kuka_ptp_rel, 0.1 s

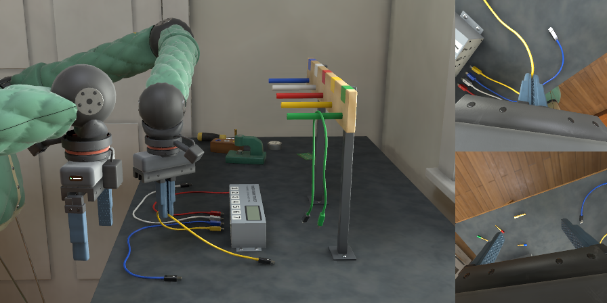R joints 143 84 -126 113 -79 104 -151, 593 -583 173, 0 0 -100, 0 100 0, 110. L joints 111 -3 -100 88 -68 80 36, 649 -317 105, 0 0 -100, -78 -63 0, 2. Torso joints 456. Camera 856 -1351 528, -8 96 -28, 100 8 -1

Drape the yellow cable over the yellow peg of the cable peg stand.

L: PTP_REL {A1 0.87, A2 0.19, A3 1.20, A4 -1.09, A5 0.83, A6 1.68, A7 -2.80}
L: GRIP(0.0)
